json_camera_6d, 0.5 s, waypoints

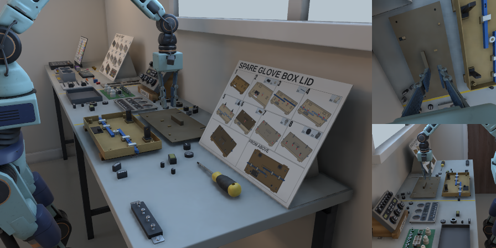R -65 -84 1227, 0 94 33, -90 15 -41, 25. Base. Camera 422, -1 -94 -33
{"arm": {"position": [-0.065, -0.084, 1.227], "rotation": [0.436, 0.300, -0.848, -0.900, 0.148, -0.410], "gripper": 0.025}, "base": [0.000, 0.000, 0.000]}

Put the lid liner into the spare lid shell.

{"arm": {"position": [-0.037, -0.057, 1.236], "rotation": [0.427, 0.292, -0.856, -0.904, 0.154, -0.399], "gripper": 0.025}, "base": [0.000, 0.000, 0.000]}
